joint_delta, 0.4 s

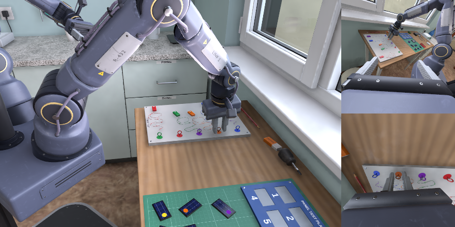R joints 48 30 17 98 -25 36 -68, 446 -447 21, 21 7 -98, -75 65 -11, 22. L joints -4 15 -8 115 54 70 73, 378 51 249, -4 -93 -38, -95 -7 29, 110. Torso joints 482. Camera -228 -743 500, 69 51 -50, 60 -80 0

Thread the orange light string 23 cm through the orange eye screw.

R413497427516393500579500
